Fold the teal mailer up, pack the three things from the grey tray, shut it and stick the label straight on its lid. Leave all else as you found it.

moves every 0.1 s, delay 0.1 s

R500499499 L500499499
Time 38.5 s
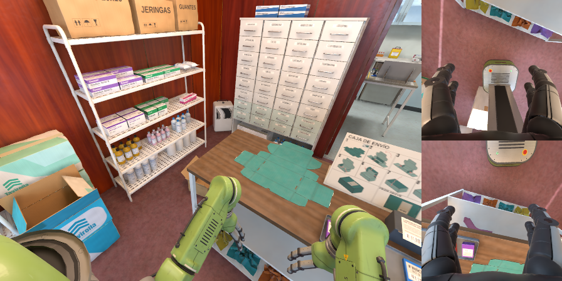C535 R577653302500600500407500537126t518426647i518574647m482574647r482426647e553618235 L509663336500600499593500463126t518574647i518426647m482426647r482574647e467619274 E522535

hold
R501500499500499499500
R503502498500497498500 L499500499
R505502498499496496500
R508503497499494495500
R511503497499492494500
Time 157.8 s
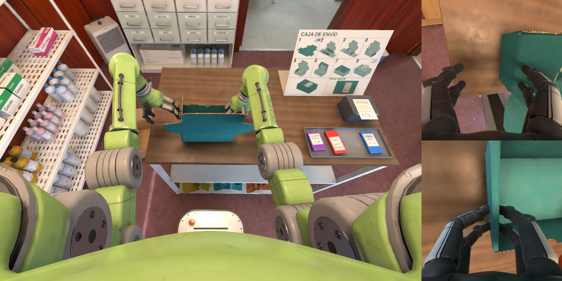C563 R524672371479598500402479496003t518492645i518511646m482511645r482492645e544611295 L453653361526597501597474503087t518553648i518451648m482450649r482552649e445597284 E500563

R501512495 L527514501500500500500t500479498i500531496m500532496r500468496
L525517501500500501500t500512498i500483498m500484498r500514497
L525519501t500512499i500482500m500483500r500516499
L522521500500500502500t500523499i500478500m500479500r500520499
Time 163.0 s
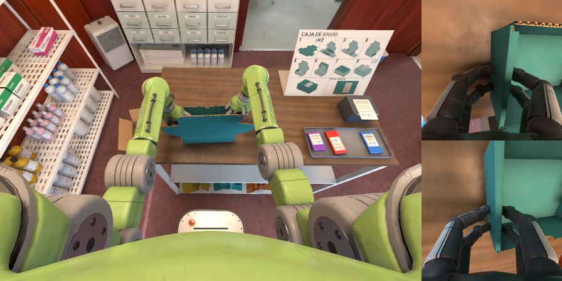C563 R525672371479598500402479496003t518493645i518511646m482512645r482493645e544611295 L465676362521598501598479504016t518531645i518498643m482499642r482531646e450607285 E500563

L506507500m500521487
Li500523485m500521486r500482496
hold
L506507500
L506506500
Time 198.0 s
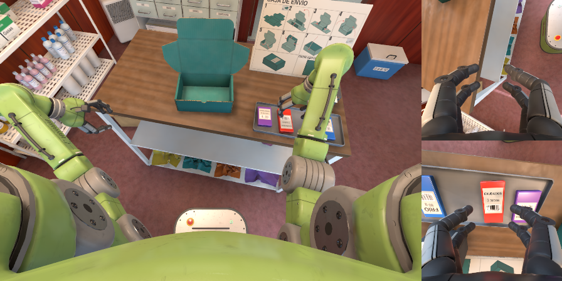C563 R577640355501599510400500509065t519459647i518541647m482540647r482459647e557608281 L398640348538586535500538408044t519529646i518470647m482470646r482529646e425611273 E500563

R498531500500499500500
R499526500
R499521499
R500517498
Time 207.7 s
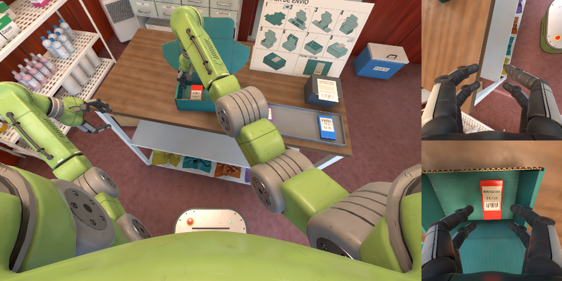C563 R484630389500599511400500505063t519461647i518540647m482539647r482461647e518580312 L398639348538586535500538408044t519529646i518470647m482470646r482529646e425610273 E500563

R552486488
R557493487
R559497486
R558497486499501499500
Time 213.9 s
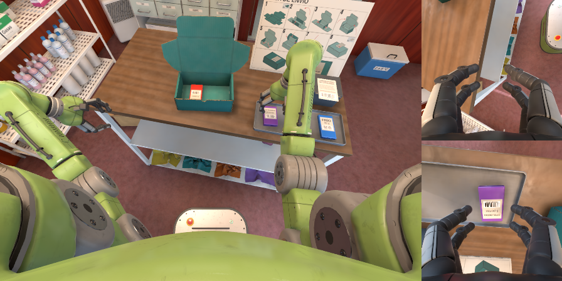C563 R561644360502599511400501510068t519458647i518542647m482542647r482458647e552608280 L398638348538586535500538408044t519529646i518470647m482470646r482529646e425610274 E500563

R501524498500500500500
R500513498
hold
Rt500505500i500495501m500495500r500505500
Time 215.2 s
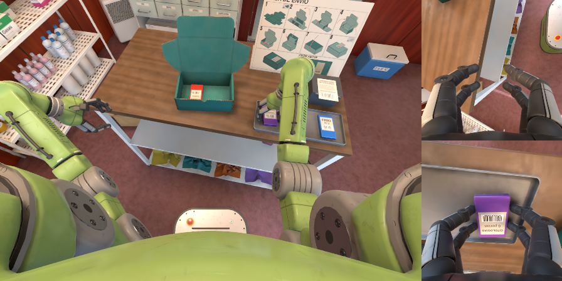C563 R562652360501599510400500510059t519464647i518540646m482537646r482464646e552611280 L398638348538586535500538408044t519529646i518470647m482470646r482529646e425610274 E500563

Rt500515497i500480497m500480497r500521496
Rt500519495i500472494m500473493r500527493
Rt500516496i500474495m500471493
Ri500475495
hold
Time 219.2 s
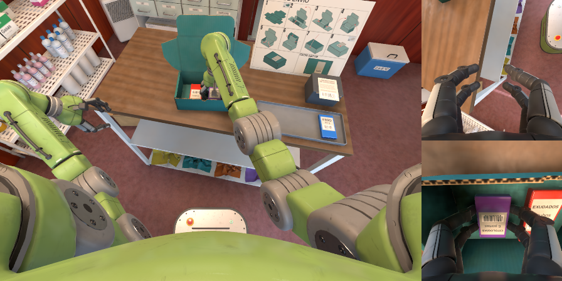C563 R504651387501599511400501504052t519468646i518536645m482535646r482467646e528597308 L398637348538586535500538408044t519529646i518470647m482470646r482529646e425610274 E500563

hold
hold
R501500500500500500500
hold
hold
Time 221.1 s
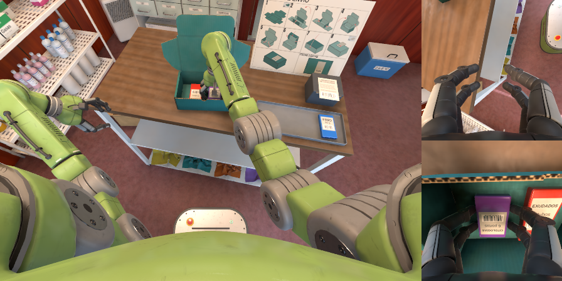C563 R504651387501599510400500504060t519464646i518540646m482539646r482464646e528597308 L398637348538586535500538408044t519529646i518470647m482470646r482529646e425610273 E500563

Rm500502500r500496500
Ri500502501m500499500
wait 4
R501498499
R502483498500500499500
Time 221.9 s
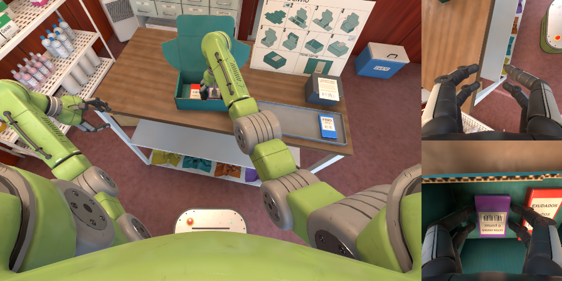C563 R503651387501599510400500504067t519460646i518543647m482540646r482460646e528597308 L398637348538586535500538408044t519529646i518470647m482470646r482529646e425610273 E500563

R502463498
R502449498t499499500i500498500
R503446498i500497500
R514453495500501500500
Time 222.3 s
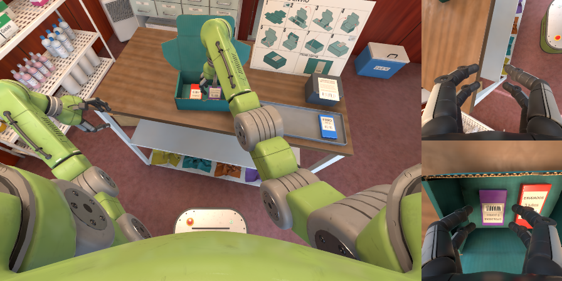C563 R504636387501599511400501504067t518459646i518543647m482540646r482460646e528588308 L398637348538586535500538408044t519529646i518470647m482470646r482529646e425610273 E500563

R528464491t501500500
R542479487499501500500
R550489485499501500500
R554496483499502500500
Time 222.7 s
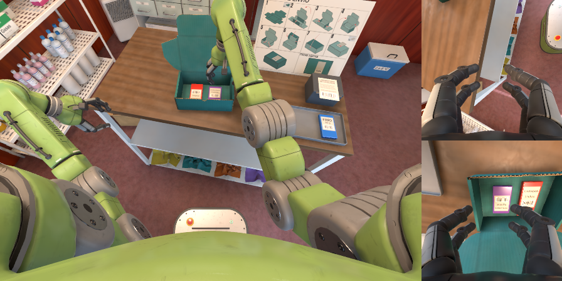C563 R516624383501599511400501506066t519459646i518541647m482540646r482460646e535585304 L398637348538586535500538408044t519529646i518470647m482470646r482529646e425610273 E500563

R555497483
R555497483499502500500
R554497483t500498500i500501500m500502500r500498500e522506486
R554498482499502499500e521506486
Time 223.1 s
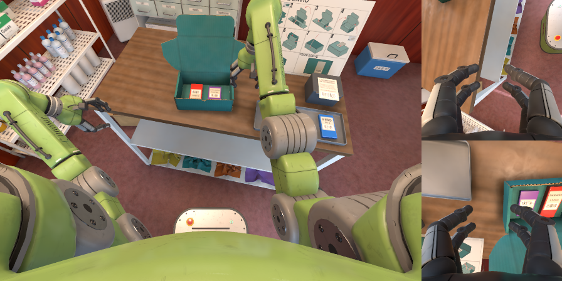C563 R538622377501599511400500508066t519459646i518541647m482540646r482460646e545588297 L398637348538586535500538408044t519529646i518470647m482470646r482529646e425610274 E500563

R554499481499502499500r500498500e521505486
R554499480e520503486
R554500480499501500500e520505488
R553499480500502500500
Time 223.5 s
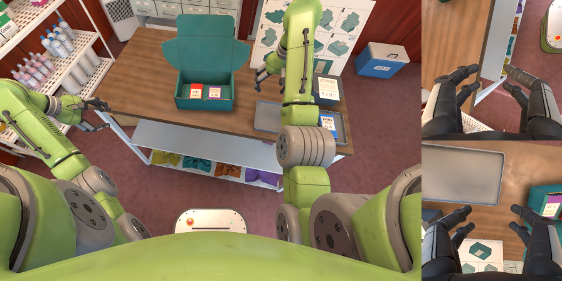C563 R559621369502599511400501510068t519457646i518542647m482542646r482458646e553589291 L398636348538586535500538408044t519529646i518470647m482470646r482529646e424610274 E500563

R553500480
R552500479499502499500
R552500479
R552500480500501499500
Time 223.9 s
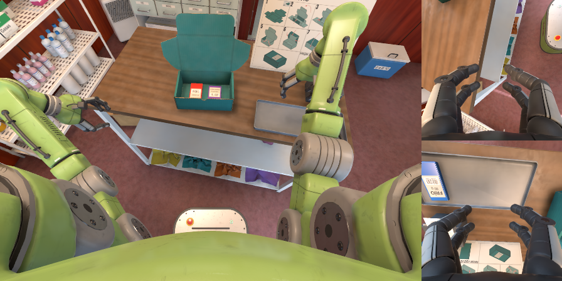C563 R581621361502599510401501512068t519457646i518542647m482542646r482458646e560590287 L398636348538586535500538408044t519529646i518470647m482470646r482529646e424609274 E500563

R553500480500502500500
R552500480
R552500480500502499500
R550506480
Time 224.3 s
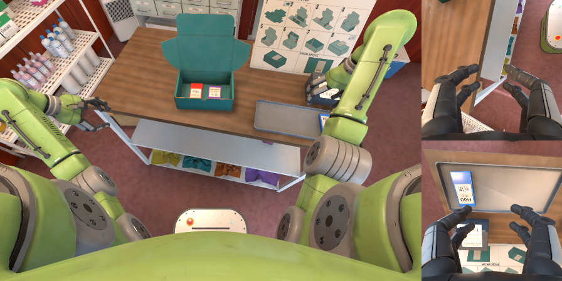C563 R602621353501599510401500514068t519457646i518542647m482542646r482458646e569590285 L398636348538586535500538408044t519529646i518470647m482470646r482529646e424609274 E500563

R546513481500501499500
R532529487
R515541493500501499500
R504533497
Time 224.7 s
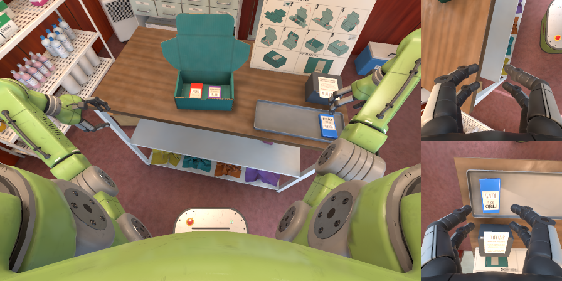C563 R618630347502599510401500516068t519457646i518542647m482542646r482458646e574597283 L398636348538586535500538408044t519529646i518470647m482470646r482529646e424609274 E500563

R500514499
hold
hold
R498513499
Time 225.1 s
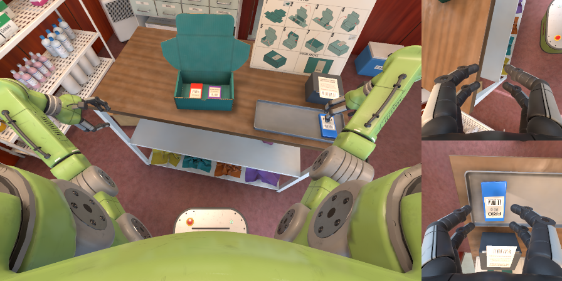C563 R619636347503599510401501516068t519457646i518542647m482542646r482458646e574600283 L398636348538586535500538408044t519529646i518470647m482470646r482529646e424609274 E500563

R497526499500499500500
R497531499
R498526500
R499521500
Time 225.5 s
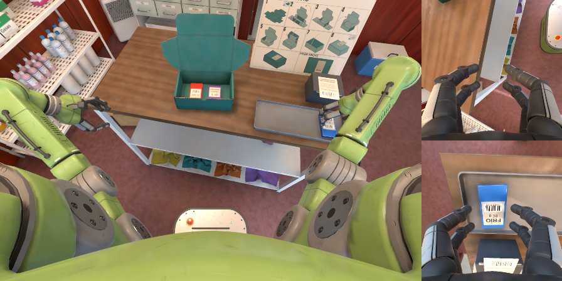C563 R618645347503599510401501515068t519457646i518542647m482542646r482458646e572607282 L398636348538586535500538408044t519529646i518470647m482470646r482529646e424609274 E500563

R499516499
R500509499
Ri500501500
Rt500505500i500495500m500495500r500505500
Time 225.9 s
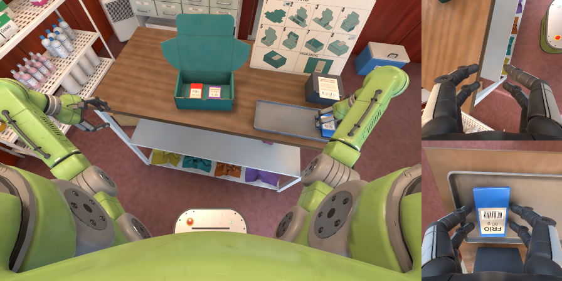C563 R618650348502599510401501515068t519457646i518542646m482542646r482458646e572609282 L398636348538586535500538408044t519529646i518470647m482470646r482529646e425609274 E500563

hold
R500504498t500505500i500495501m500495500r500505500
Rt500505500i500495501m500495500r500505500
Rt500505500i500495501m500495500r500505500
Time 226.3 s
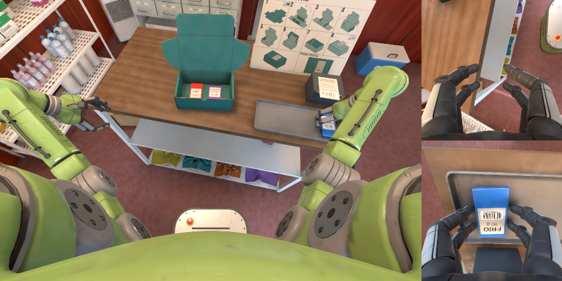C563 R618650348502599510401500515062t519463647i518540646m482537646r482463647e572608282 L398636348538586535500538408044t519529646i518470647m482470646r482529646e425609274 E500563

Rt500505500i500495501m500495500r500505500
Rt500499500m500501500r500499500
Rr500499500
Rt500501500i500499501m500499500r500501500
Rt500509498i500489499m500488498r500512498
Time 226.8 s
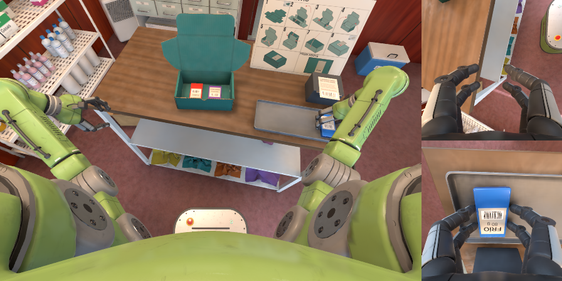C563 R618650348502599510401500515060t519464647i518540646m482537647r482464647e573608282 L398636348538586535500538408044t519529646i518470647m482470646r482529646e425609274 E500563

Rt500516497i500479497m500478496r500522495
Rt500518496i500472495m500472493r500526493
Ri500474495m500471492
hold
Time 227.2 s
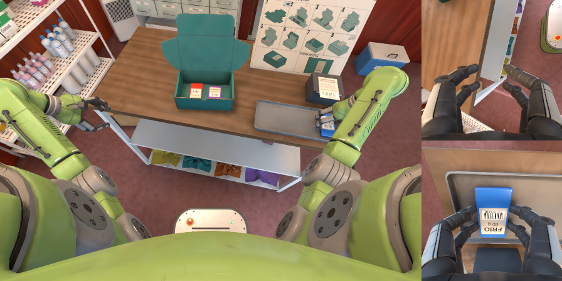C563 R618650348502599510401500515052t519469646i518537645m482536646r482468646e572609282 L398636348538586535500538408044t519529646i518470647m482470646r482529646e425609274 E500563

hold
Rm500472493
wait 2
R501493498
R501474498
R501457500
R500449499
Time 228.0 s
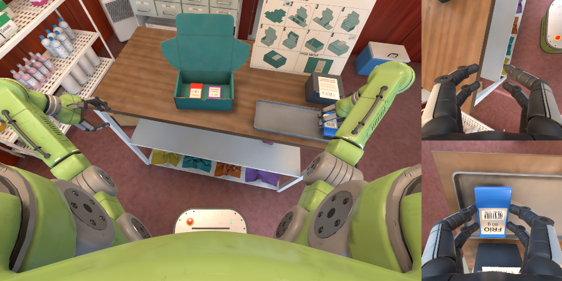C563 R618642347503599510401501515052t519469646i518537646m482536646r482468646e572604282 L398636348537586535500538408044t519529646i518470647m482470646r482529646e424609274 E500563

R499449499
R499449499
R500460499
R501479499
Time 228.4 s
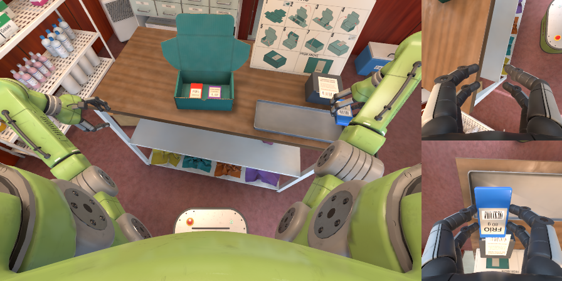C563 R618622347503599510401501515052t519469646i518537646m482536646r482468646e574591284 L398636348538586535500538408044t519529646i518470647m482470646r482529646e424609274 E500563

hold
hold
hold
R481499506500508500500
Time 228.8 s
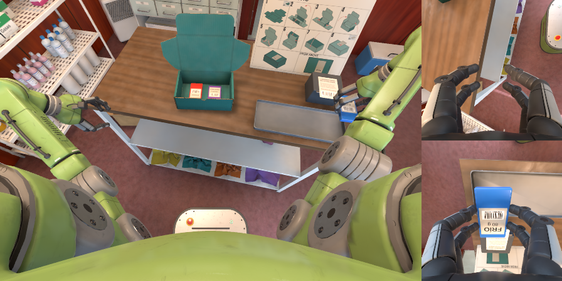C563 R618621347503599510401501515052t519469646i518537646m482536646r482468646e574589284 L398636348538586535500538408044t519529646i518470647m482470646r482529646e424609274 E500563

R463499513500516500500
R453499517500519500500
R454498516500520500500
R455499516500520500500
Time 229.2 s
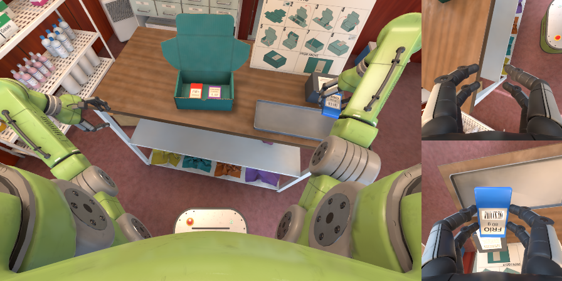C563 R602621353506599509408502539052t519469646i518537646m482536646r482468646e566588284 L398636348538586535500538408044t519529646i518470647m482470646r482529646e424609274 E500563

R455499516501520501500
R455500516501520501500
R455499516500520501500
R455499516500520501500
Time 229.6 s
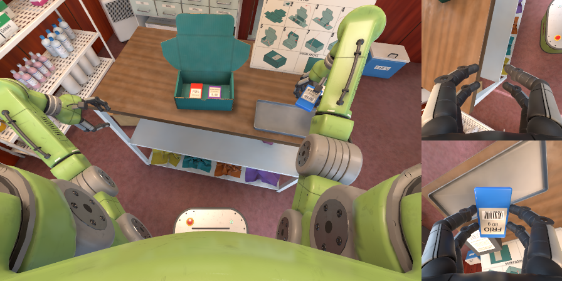C563 R583621360508599507423501564052t519469646i518537646m482536646r482468646e558588287 L398636348538586535500538408044t519529646i518470647m482470646r482529646e424609274 E500563

R455499516500519500500
R456499516500519500500
R455498516501520501500
R456498515501520501500
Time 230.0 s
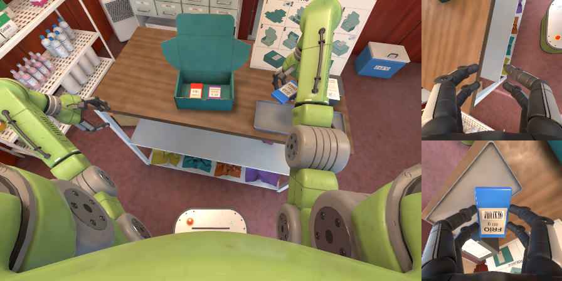C563 R564621367510599505444502583052t519469646i518537646m482536646r482468646e552584292 L398636348538586535500538408044t519529646i518470647m482470646r482529646e425609274 E500563

R455499515501520500500
R454499514500519500500
R451499512501517501500
R448499510501514501500
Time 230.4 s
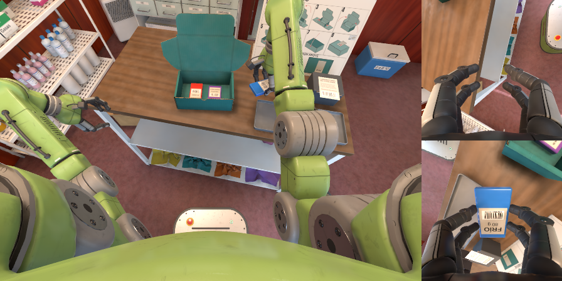C563 R545621374511599502468502595052t519469646i518537646m482536646r482468646e544578298 L398636348538586535500538408044t519529646i518470647m482470646r482529646e425609273 E500563

R446500508501512501500
R444500507501511501500
R443500506501511500500
R444500506500511500500
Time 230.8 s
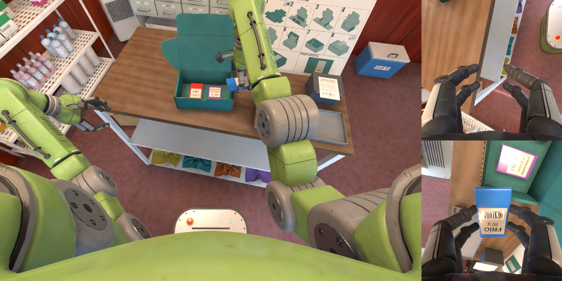C563 R522621377511599500485501599052t519469646i518537646m482536646r482468646e534574303 L398636348538586535500538408044t519529646i518470647m482470646r482529646e425609274 E500563

R444500506500511501500
R444501506501511501500
R447504508501511501500
R462517516501508501500
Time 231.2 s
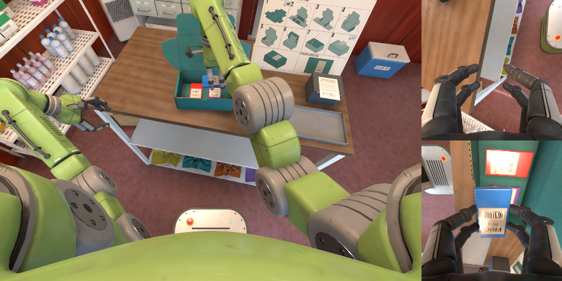C563 R499622380512599498501502600052t519469646i518537646m482536646r482468646e521570311 L398636348538586535500538408044t519529646i518470647m482470646r482529646e425609273 E500563

R480532523
R494546518
R501550508
R503543500
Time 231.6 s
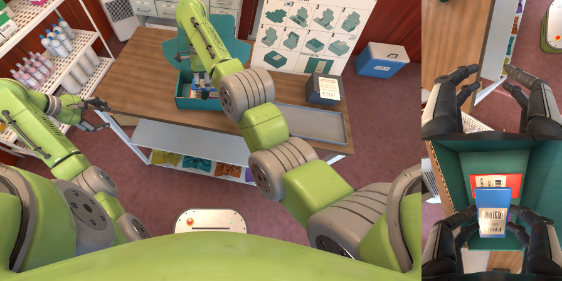C563 R493639387511599497505503600052t519469646i518537646m482536646r482468646e517576317 L398636348538586535500538408044t519529646i518470647m482470646r482529646e425609273 E500563

R503530499
R502515499
hold
R502504498500500500500
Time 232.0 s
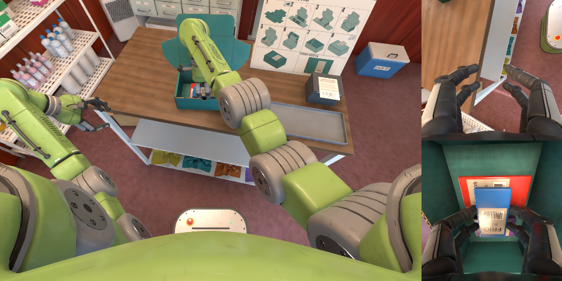C563 R493646388510599499504500600052t519468646i518536645m482535646r482467646e517581318 L398636348538586535500538408044t519529646i518470647m482470646r482529646e425609274 E500563

hold
hold
R501499499500500500500i500477496r500525493
hold
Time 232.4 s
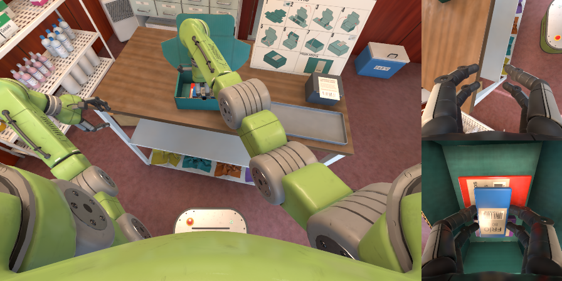C563 R493646388510599499505500600052t519468646i518537646m482535646r482467646e518581317 L398636348538586535500538408044t519529646i518470647m482470646r482529646e425609274 E500563

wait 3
R501499498
hold
R501499499
hold
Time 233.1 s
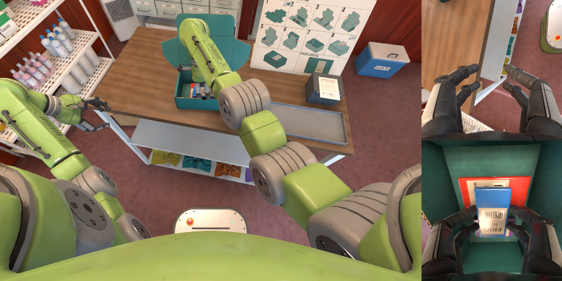C563 R493646387510599499505500600052t519468646i518537646m482535646r482467646e518580317 L398636348538586535500538408044t519529646i518470647m482470646r482529646e425609273 E500563

Rt500513497i500482497m500479496r500519496 L503496501t500498500i500503500m500502500r500498500
Rt500504499i500494499m500493499r500507499 L512484513501499502500i500503499m500503500
Rt500499500i500501500m500501500r500499500 L521470526501499504500t500494498i500510497m500509498r500491498
Rt500499500i500501500m500501500r500499500 L527461533501499505500t500498500i500502500m500503500r500498500
Rt500499500i500502500m500501500r500499500 L529460533501499504500t500496499i500506499m500506499r500494499
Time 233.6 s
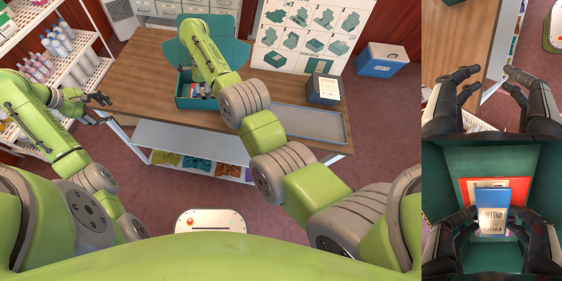C563 R493646387510599499505500600055t519467647i518538646m482537647r482466647e518580317 L403628355534587536500539408033t519525645i518476645m482475645r482524645e426605278 E500563

Rt500498500i500502500m500502500r500498500 L528460533501498504500t500501501i500498501m500498501r500502501
R501496498t500493500i500505500m500505500r500494500 L528460533502498504500i500498501r500502501
R502480498i500505501e500497502 L528460533502498504500
R504462497t499504500i500497501m500497500r500504500e501496503 L528460533502499505500
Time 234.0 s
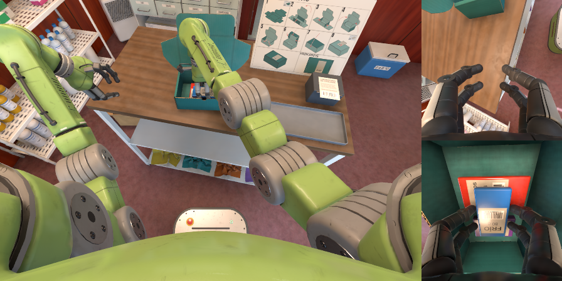C563 R493645387510599499505501600064t519462647i518541646m482540647r482462647e518580317 L414613369528588538500540408035t519526646i518475646m482475646r482525646e429596288 E500563

R508451498500500501500t499512500i500489500m500489500r500512500e504488502 L528460533502499505500e504487518
R514452498500501503500t500512500i500488500m500488500r500512500e503490502 L528461533502499504500e509476532
R525460498500502509500t500505500i500488500m500488500r500505500 L529462533501498504500
R537470497501503515500t500504500i500495500m500495500r500505500 L531463532501498505500
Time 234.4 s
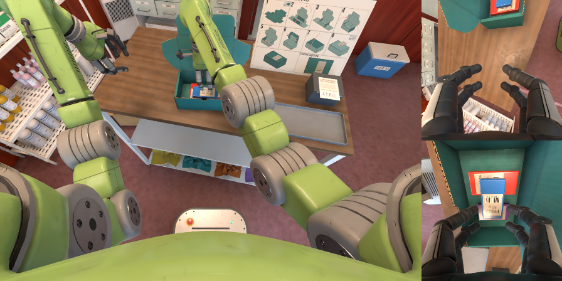C563 R496627387507600500505500600044t518472647i518532647m482531647r482471647e522578316 L425597383523589540498541409035t519526646i518474646m482474646r482526646e433585301 E500563

R545477497501503518500i500495500m500495500 L537467530502498505500
R547478497501503519500t500504499i500496499m500496499r500505499 L544471527502499505500
R547479497501503519500t500508498i500489497m500489497r500511497 L549479523502499504500
R547479497501504519500t501500500i500498500m500499500r500501500 L552486519502499503500e529494520
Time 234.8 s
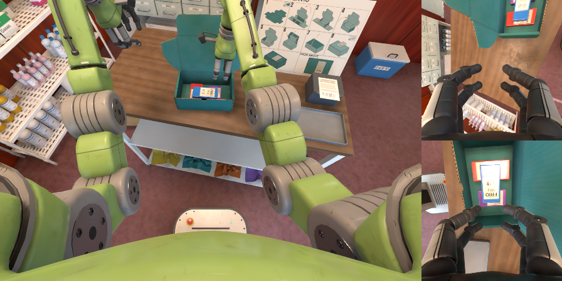C563 R512617386482598503509499600033t518476646i518526646m482524646r482476646e538579311 L441585396516590541497541409036t519526646i518474646m482474646r482526646e441575310 E500563

R547479497501504519500t500497501r500497501 L554493516502499503500e531499517
R546479498501503519500t500496501e523496498 L555496514502499503500e533498513
R545480499502503519500 L557497513502499503500
R542483502502504518500i500501500m500501500 L557497513502499503500
